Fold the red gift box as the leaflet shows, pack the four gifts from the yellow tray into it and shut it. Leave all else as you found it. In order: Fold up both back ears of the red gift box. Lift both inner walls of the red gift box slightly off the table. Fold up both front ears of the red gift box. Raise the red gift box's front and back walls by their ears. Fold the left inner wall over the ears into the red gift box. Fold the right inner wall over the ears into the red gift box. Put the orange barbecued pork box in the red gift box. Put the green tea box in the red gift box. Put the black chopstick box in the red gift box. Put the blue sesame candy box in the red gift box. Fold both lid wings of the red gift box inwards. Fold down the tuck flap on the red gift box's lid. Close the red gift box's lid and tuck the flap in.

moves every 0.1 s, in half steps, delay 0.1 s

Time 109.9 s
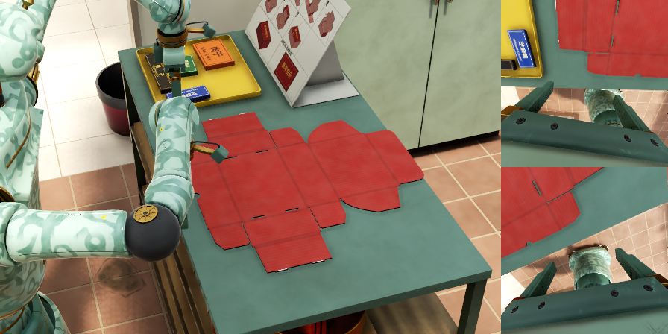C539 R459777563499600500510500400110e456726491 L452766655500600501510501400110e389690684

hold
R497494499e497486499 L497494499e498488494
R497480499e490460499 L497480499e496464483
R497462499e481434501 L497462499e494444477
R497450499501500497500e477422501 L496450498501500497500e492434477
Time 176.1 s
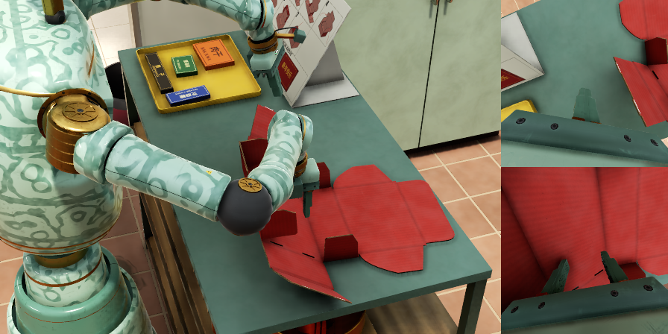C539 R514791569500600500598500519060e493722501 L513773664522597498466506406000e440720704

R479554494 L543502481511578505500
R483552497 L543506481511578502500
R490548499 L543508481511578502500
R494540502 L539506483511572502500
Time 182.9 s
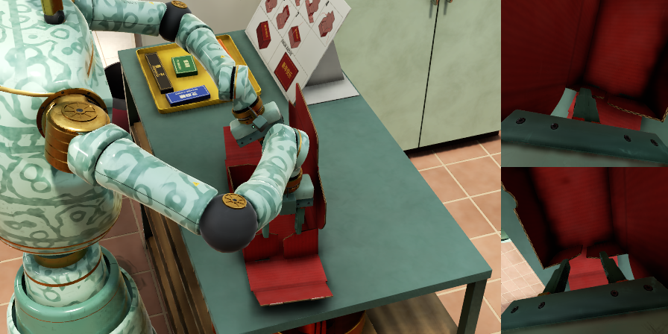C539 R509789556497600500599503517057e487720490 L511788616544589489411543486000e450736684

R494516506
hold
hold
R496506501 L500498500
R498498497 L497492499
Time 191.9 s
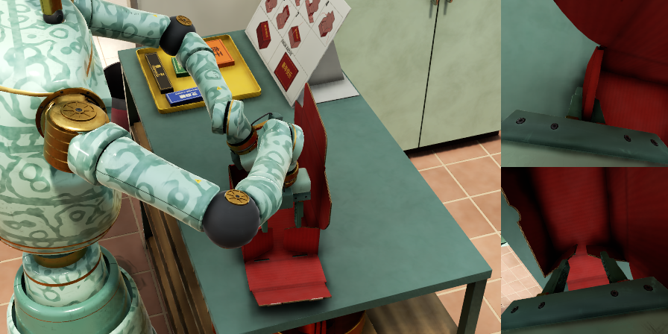C539 R509789560500600500599500517058e489721492 L508803615545589508515501401009e453741674

L503526498497500499504
hold
L503522501
L503522501
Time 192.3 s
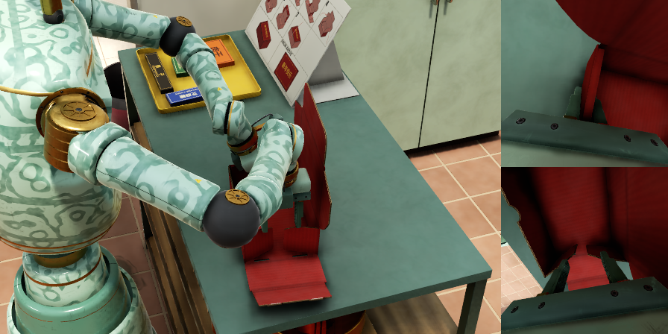C539 R509789560500600500599500517058e489721492 L508804615544590507515500401013e453741674

L504522502
hold
L504524502502500496500
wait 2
R498508497 L506512501
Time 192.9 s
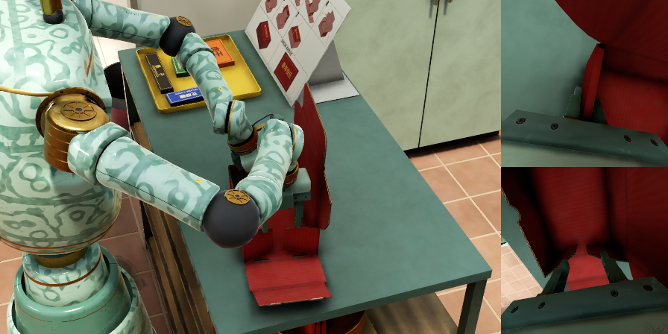C539 R509789560500600500599500517058e489721492 L508804614543590506515500401013e453741674

R498494497 L504502499
R496470493500502500500 L506498498
R498452489502510499491 L504500499501500494487
R502462489506528501500
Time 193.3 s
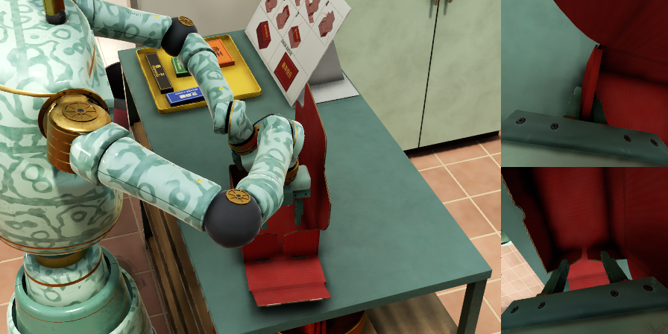C539 R509785559500600500599500515059e488719491 L509803614544590507515500401013e453741674

R509484489508546504488 L498502504
R513496487511554505500 L492504520499496498500
R513496487512554507491 L481504544499494498500
R513496487512556507500 L469504573499492498500
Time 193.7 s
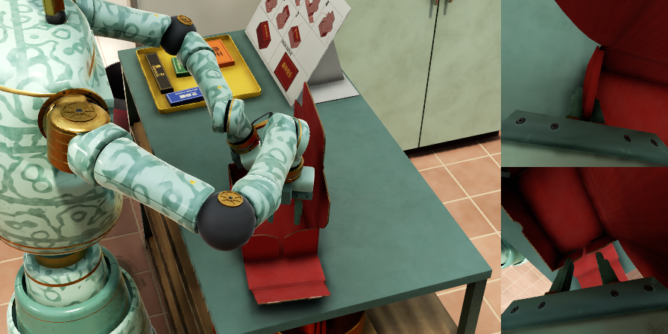C539 R511781557498600507598503482033e486716487 L508803617544589507516500401009e452741675

R514496488512556507492 L460504594501490497500e458492578
R514498488511556505500 L456504604502488499500
R516504487512556507492 L458504600502486499500
R525526483515560512500 L465502581499488498500
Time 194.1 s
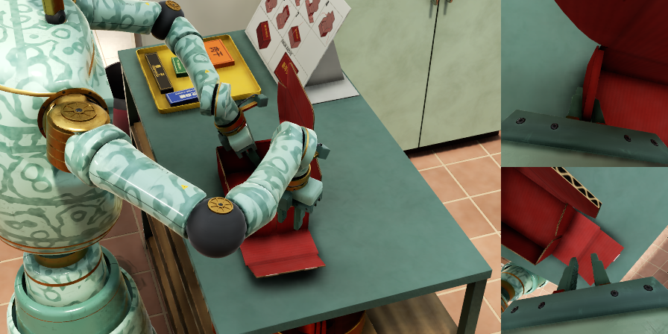C539 R514781554499599515583510444017e482716482 L499803636544589511523500403009e444739691

R536550478518568517492 L473504561499492498500
R547570476521572520500e490522492 L486506533
R548576475521568520492 L496510512
R532552483515544512500 L499512503502500499500
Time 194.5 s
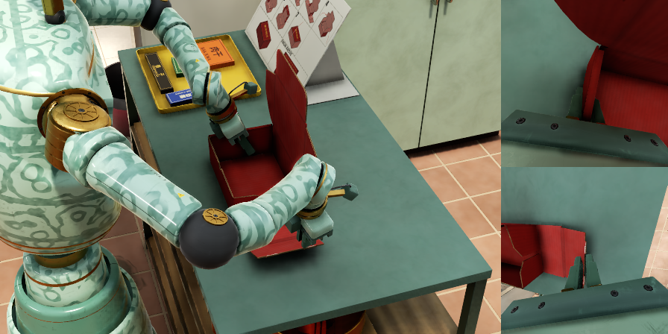C539 R522792550497596529544527414000e480719480 L495803646543589512528500404009e436738700

hold
hold
R501500502499500498500
hold
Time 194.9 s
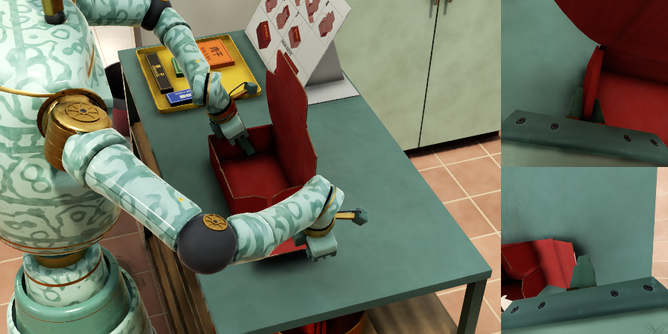C539 R524796548498594534531533411000e479721480 L495803646543589513528500404009e436738700

hold
R496510493511500505500
R493522486520500508500
R495534489529500512500
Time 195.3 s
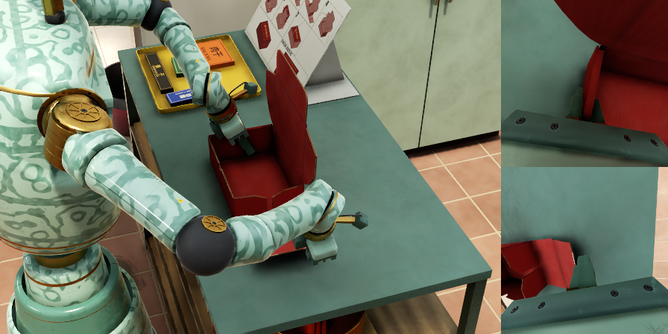C539 R524798547496592538530537412000e478722479 L495803646543589513528500404009e436738700

R496538505536498514500
R491530533545496518500
R483510554551496519500
R482474563537498516500
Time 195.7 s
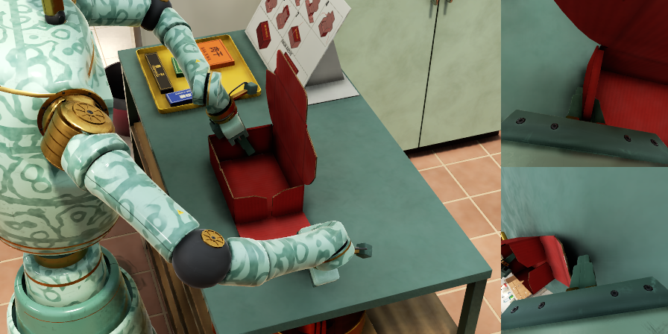C539 R522804551486577562526564427000e476729479 L495803646543589513528500404009e436738700

R482448560517500511500
R484478552502500506500
R486528540489500505500
R490548528464500497500
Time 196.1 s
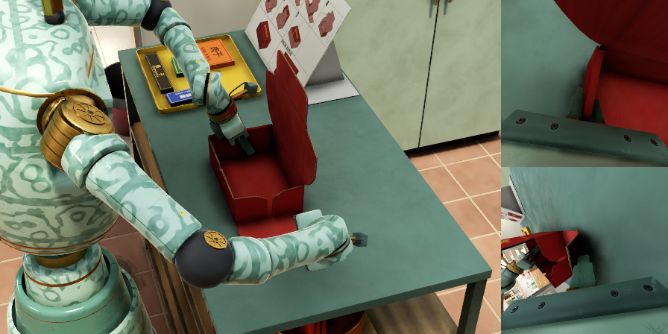C539 R519800561480569570521573435000e477731482 L495803646543589513528501404009e437738700

R497534514445500486500e537466531
R500504507461500485500e527462518
R500478507488502493500
R496458515513500498500
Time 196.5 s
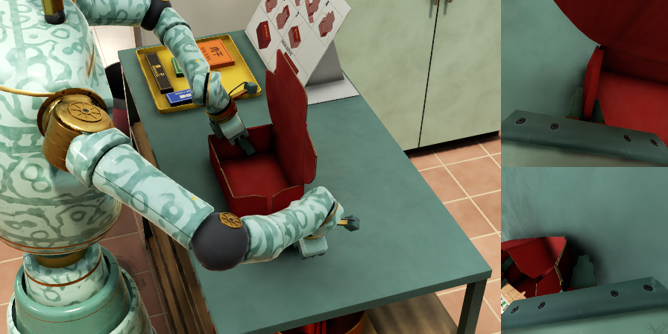C539 R518804565486586549525551418000e483728487 L495803646543589513528500404009e436738700

R493446526528498498500
R489442538532498501500
R486444548530498502500
R489460541524498501500
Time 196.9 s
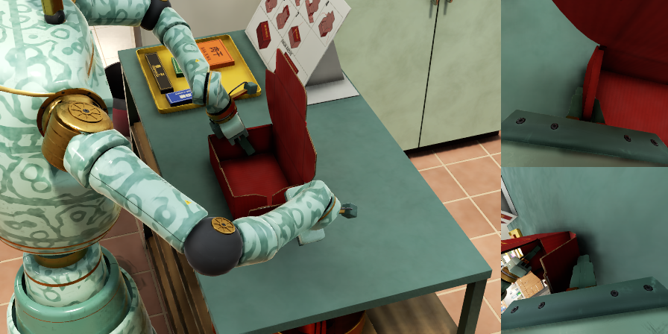C539 R516793571486576564525565429000e481726484 L495803646543589513528500404009e436738700

R495480525517498501525
R501496504510500501500
R504506495506500501540
R499508510506500501540
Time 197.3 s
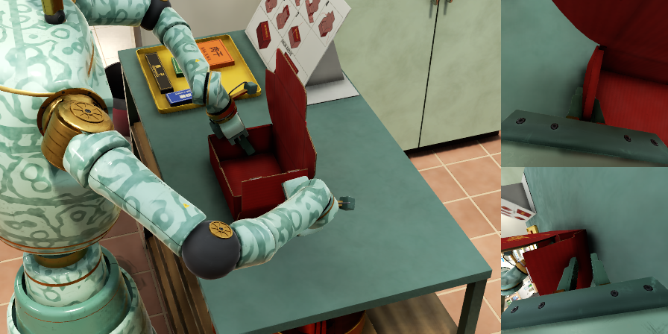C539 R515790575485568572526573436040e480728483 L495803646543589512528500404009e436738700

R491504537506498498525
R486498548502500496500
R487492542497500495490
R492492524497500495500
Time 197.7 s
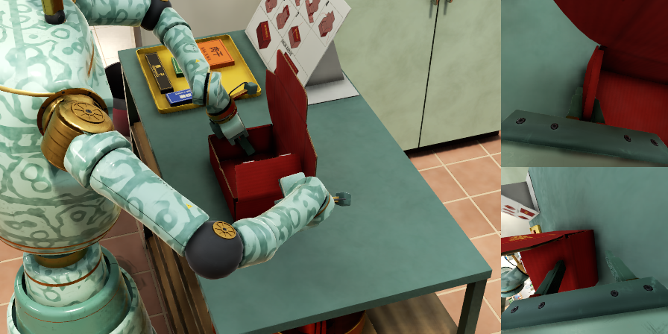C539 R514790581486567573527574438069e481730485 L495803646543589513528501404009e436738700

hold
hold
hold
hold
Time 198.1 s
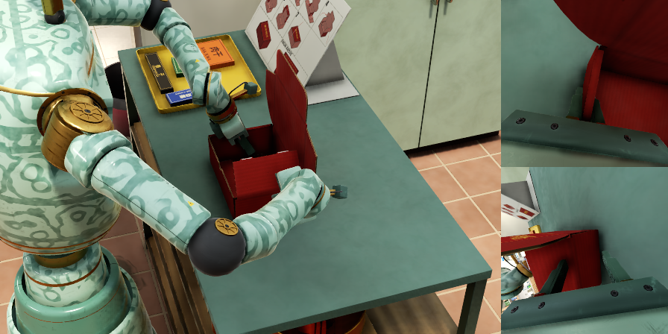C539 R513789583487568573529573437064e482729486 L495803646543589513528500404009e436738700

R496496515496502498500
R491496530488502493492e519480518
R487508545469504482500e543458546
R484522552452508472500
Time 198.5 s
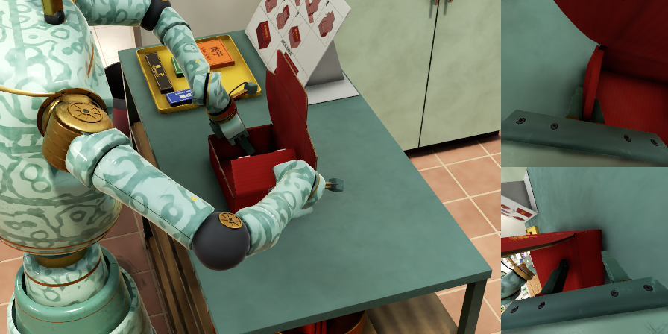C539 R512789587491572568530567433056e484728488 L495803646543589513528501404009e436738700

R487530542456510467500
R496536519469510465494
R501534502481510467500
R503530493483508471488
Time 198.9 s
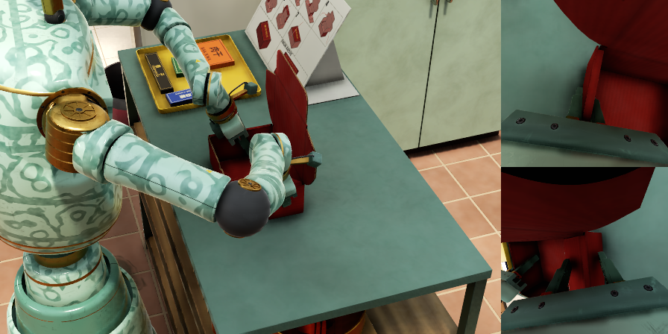C539 R510795593513588546537539416050e492721500 L495803646543589513528501404009e437738700

R502528489477510472500
R501526487471514474488
R501524487470516477500
R502524489473514482490e514510550
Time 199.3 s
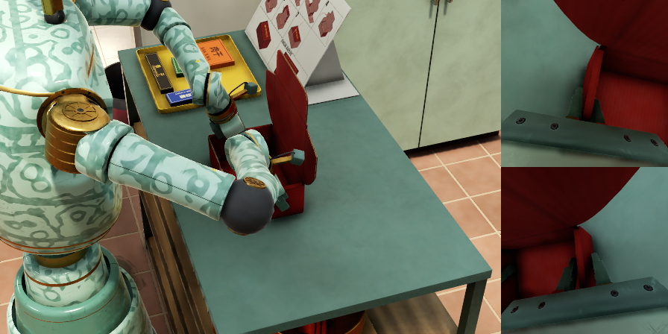C539 R510800591534589529536517408027e494725506 L495803646543589513528501404009e436738700

R502518492483510489500
R502510496492504496500
hold
hold
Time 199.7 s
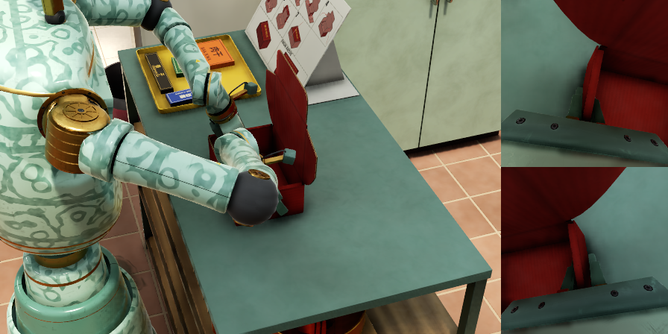C539 R511803590542589518531505405017e496727513 L495803646543589513528501404009e437738700

R501504497497502499500
R501506494493504497491
R501508494492504498500
R503512493
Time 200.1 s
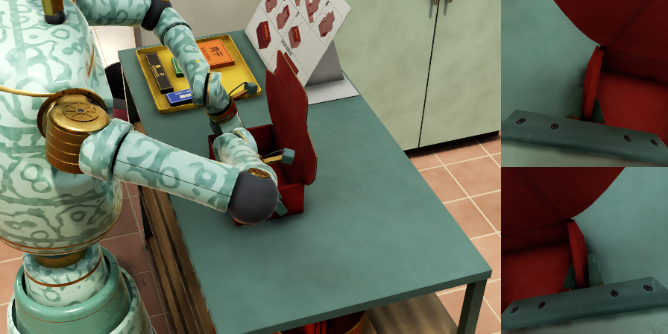C539 R510803589544589515529501404010e496727514 L495803646543589513528501404009e437738700

R504518495
R504526495
hold
hold
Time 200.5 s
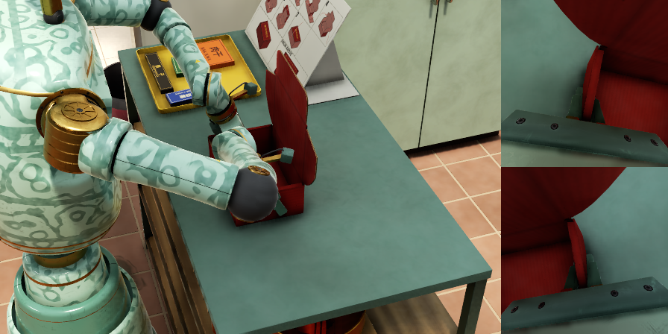C539 R510803589544589512528500404009e496727516 L495803646543589513528501404009e437738700

hold
R502524496
R503526498
hold
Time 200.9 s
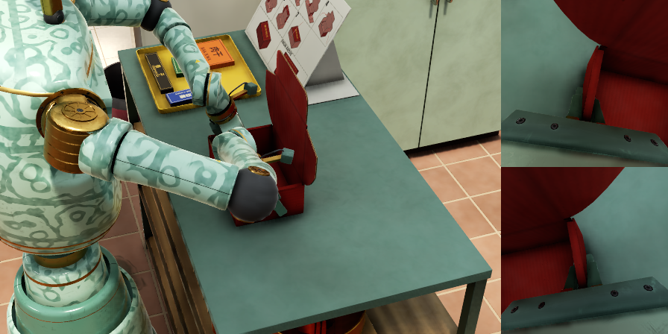C539 R510804589544589513528500404009e496728516 L495803646543589513528501404009e437738700

R502526499500498500504
hold
hold
hold
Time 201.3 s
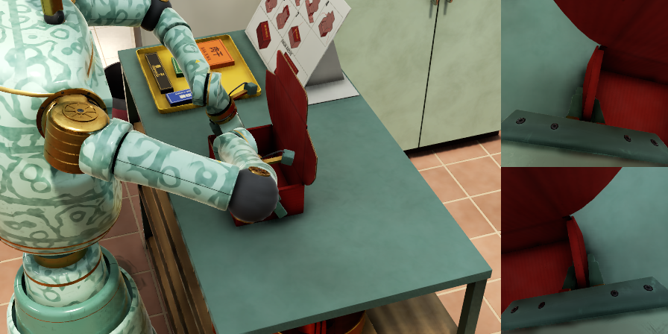C539 R510805589542590512528500404013e496728516 L495803646543589513528501404009e437738700

R505520497
R506522498
hold
R506522498
hold
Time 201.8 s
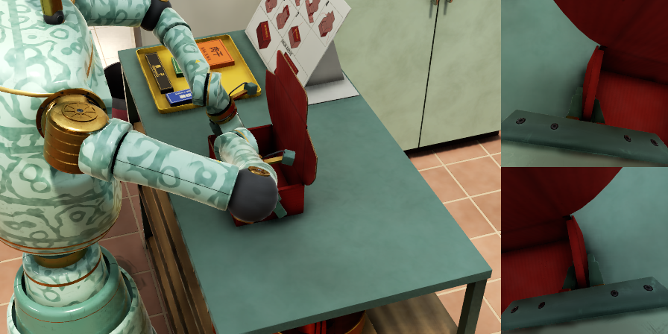C539 R510805589541590513529500404013e496728516 L495803646543589513528501404009e437738700

hold
R506508498 L501506502
R505490497499500496511 L501496497497500499515
R498452497499500503500e506466491 L493456497496500508500e508466509
R488414496497500514500e509434489 L485412496493500519500
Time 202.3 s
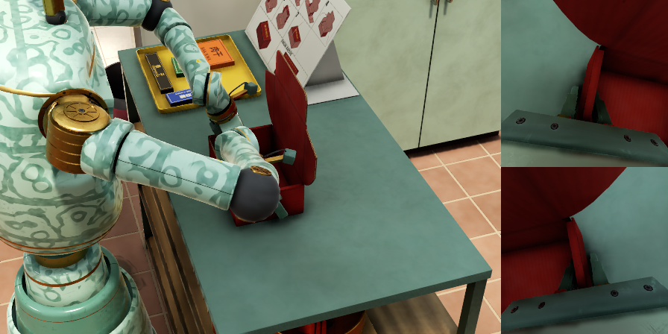C539 R510803589541590512528499404024e496727516 L495802646542590513528500404024e437738700

R477398491494496523500 L474394501492502527500
R475404481488490529500 L466402513493508533500
R489424455484470530500 L461426553495520532500
R504444427482450527500 L458450593497532528500
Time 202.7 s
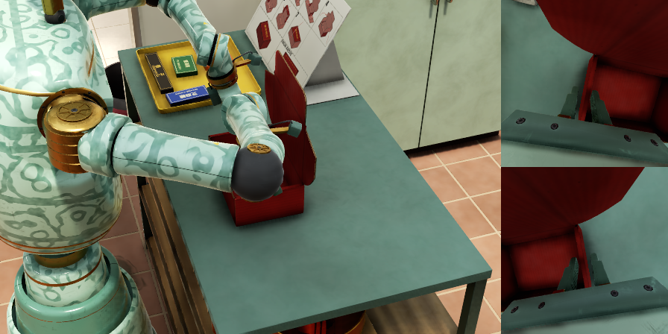C539 R506783586524597508534499406024e498713512 L489782648524597507524501403024e439724704

R512458413482436524500 L453464618499538524500
R516464412484430520500 L456470625501542523500
R519472427490426514500 L461478629503546522500
R520478443497424507500 L468486632505548518510
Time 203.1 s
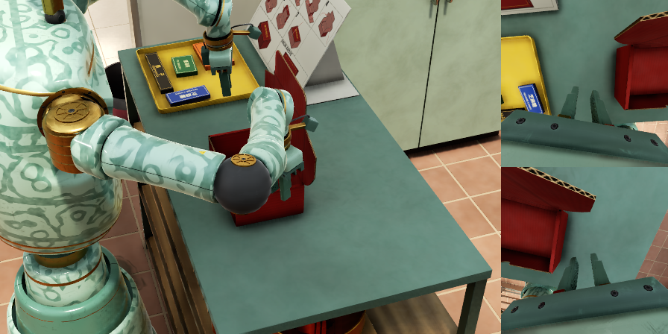C539 R509775568506600504573498431024e493707498 L480775672508600502495503400024e423716717

R523482456503424501500 L473492636507552514500
R523484463506424498500 L478496637508554512512
R522484464506424498500 L481498638508554512500
R521486467506428498500 L481500638508556512512
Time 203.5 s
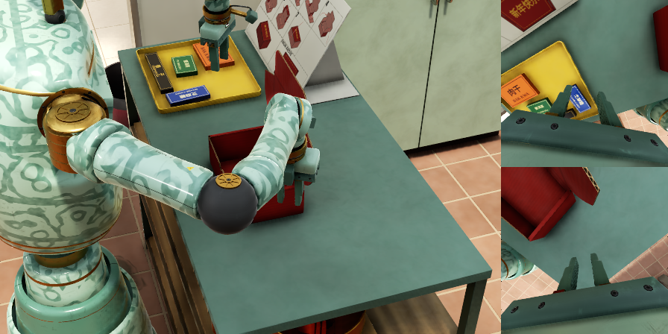C539 R514771559502600509598500481024e487708488 L475773700499600505458505409046e409715722

R513492479504454499500 L479500639509556511500
R504498492502482499500 L479500639508554509512
L479498639508554509500
L479498639509556511513
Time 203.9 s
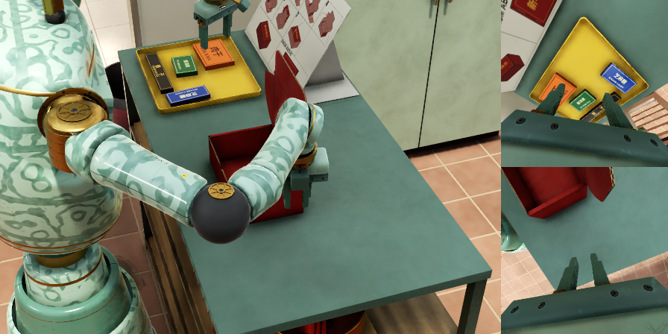C539 R516769555499599512600500509024e484710484 L471773729495599511426504433070e402715724

L479498639509556511500
L482498628508552509512
L488500583506534506500
L495498532
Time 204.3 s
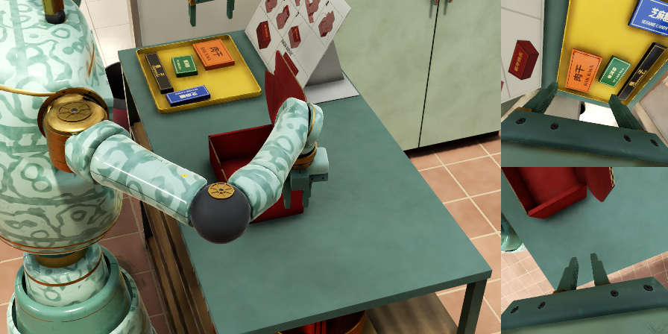C539 R516769555499599512600500508024e484710484 L467773756493598518406499465095e402717724

hold
hold
hold
hold
hold
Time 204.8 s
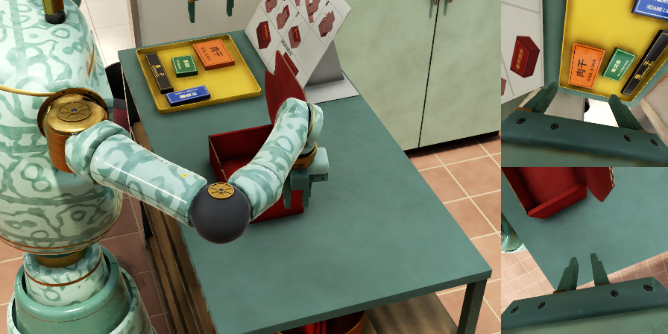C539 R516769555499599512600500508024e484710484 L467773758493598520406500467095e402717724

hold
L497498499
hold
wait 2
L498540504
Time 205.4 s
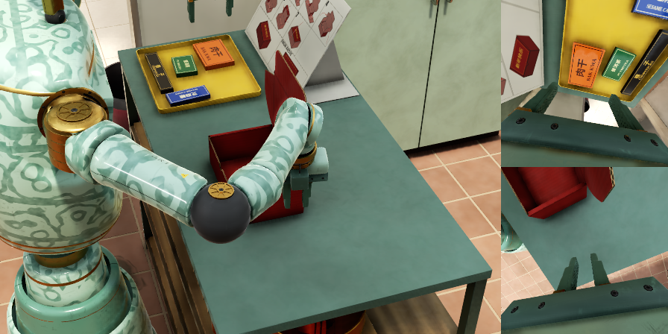C539 R516769555499599512600500508024e484710484 L466773758493598520406500467095e402717724

L498582508
L498602511
L498596511
L497580507
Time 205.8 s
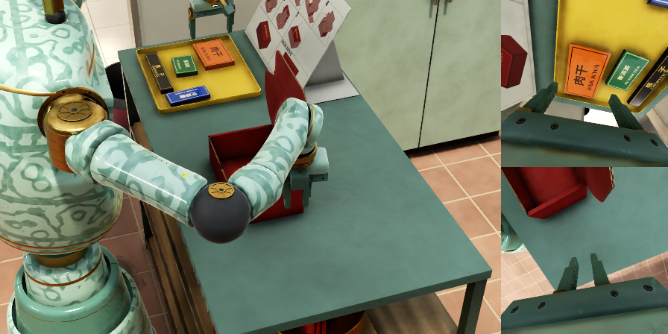C539 R516769555499599512600500508024e484710484 L466789760492598519406499467095e404722723

L498564504
L499550503
L500540500
L500522500
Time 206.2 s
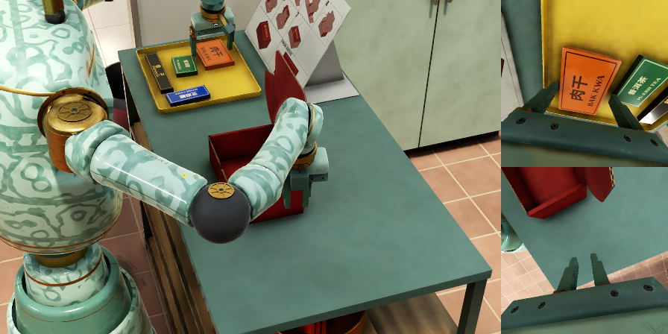C539 R516769555499599512600500508024e484710484 L466802761493598519406499467095e407728721

L497512499
hold
hold
hold
L500498500500500500460
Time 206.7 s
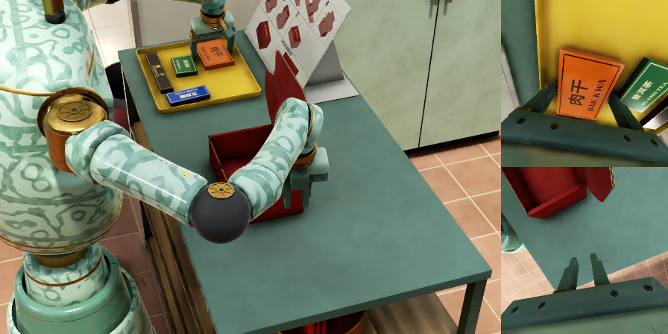C539 R516769555499599512600500508024e484710484 L466804760493598520406500467095e407729720

L500498500500500500460
L499500498500500500460
L499500498500500500490
L499482498500500500490
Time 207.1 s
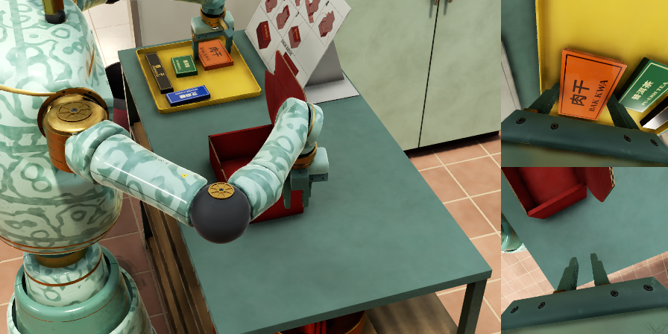C539 R516769555499599512600500508024e484710484 L466804760493598520406500467084e407729720

L497450495500500500490
L492426491
L487420484
L487438484500500500500
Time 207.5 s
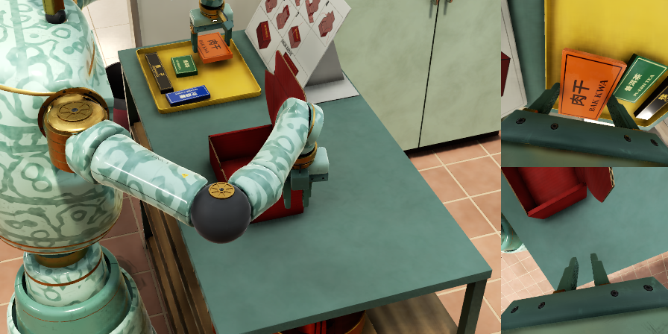C539 R516769555499599512600500508024e484710484 L465796759493598520405500467084e404726722

L493468490
L498492497
hold
hold
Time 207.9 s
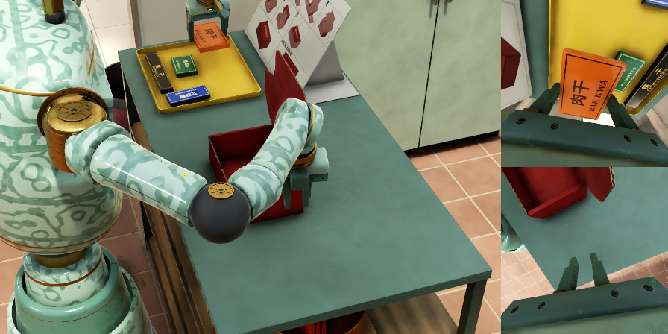C539 R516769555499599512600500508024e484710484 L464788757493598520405500467084e400722723

L507490445e491488504
L513484390500502500500e489484505
L516480365
L514482366
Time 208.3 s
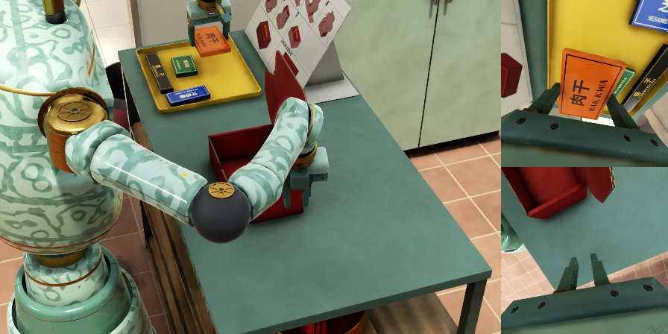C539 R516769556499599512600500508024e484710484 L465787747494598521405501468084e399721724

L514484366
L516482365498502501500
L517480364
L514482363498502501500
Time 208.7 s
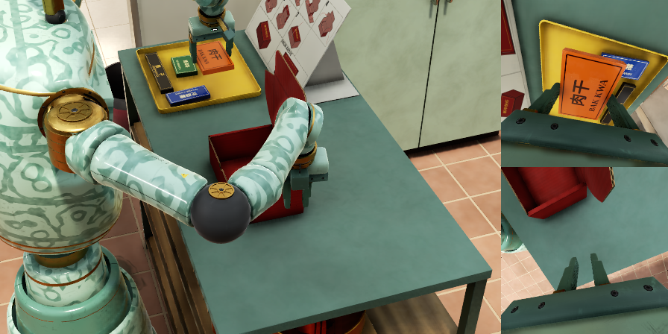C539 R516769556499599512600500508024e484710484 L469783719494598521405501469084e402720723

L516482365
L516482365
L516482365498502501500
L517482366
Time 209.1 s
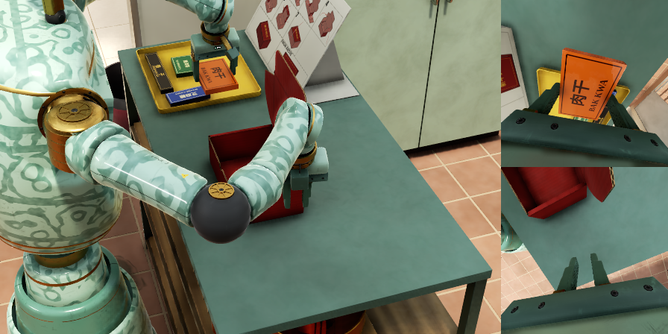C539 R516769555499599512600500508024e484710484 L472780691494598521405500470084e416721719

L522486367
L528490369
L534494371497502499500
L540496372
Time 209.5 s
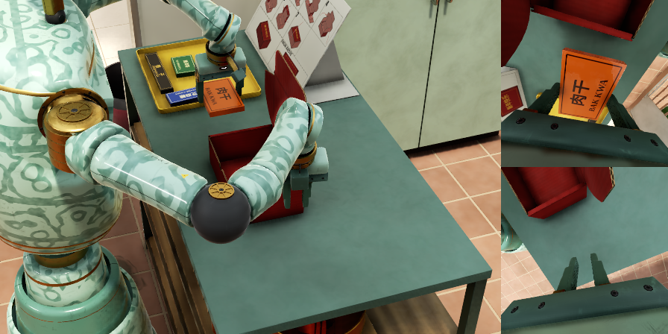C539 R516769555499599512600500508024e484710484 L477777663494598521404500470084e436719708

L545498374
L548502374
L548502374499502498500e566506386
L546508378e552514386
